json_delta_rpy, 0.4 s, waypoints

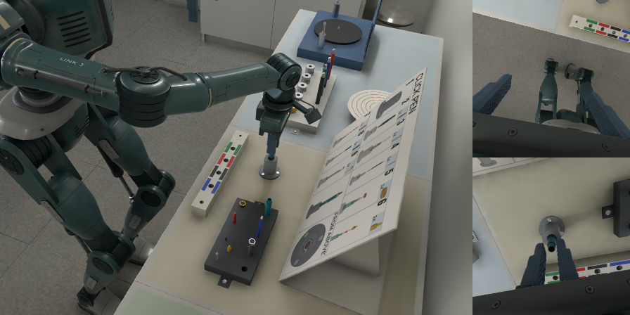R 536 46 92, 0 1 -100, 0 -100 -1, 17. L 304 178 338, 0 0 -100, 0 -100 0, 110. Base. Camera 696 -703 803, -22 67 -70, 94 35 4

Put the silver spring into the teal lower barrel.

{"right": {"position": {"x": -1.0, "y": -6.2, "z": 12.8}, "rotation": {"roll": 0.0, "pitch": 0.1, "yaw": 0.0}}, "left": {"position": {"x": 0.3, "y": 0.1, "z": -0.6}}}
